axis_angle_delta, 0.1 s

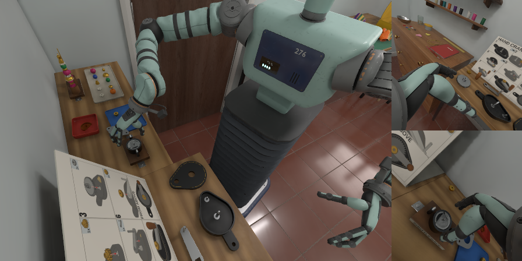R 523 -237 70, 0 0 -100, 98 -22 0, 71, tips 13 -1 104, 20 82 106, 5 83 105. L 340 323 154, 54 -71 -45, -72 -67 19, 81, tips 13 10 103, 18 -89 104, 3 -89 105. Base. Camera 682 184 601, -50 -42 -76, -71 70 8

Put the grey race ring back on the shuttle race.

right position: 0.0 -2.7 0.0; rotation: 0.05 0.01 1.00 9.0; gripper: 6.7; thumb: 0.0 0.1 0.0; index: 0.0 0.0 -0.1; middle: 0.0 -0.4 0.0
left position: 0.0 0.0 0.0
base: 0.0 0.0 0.0
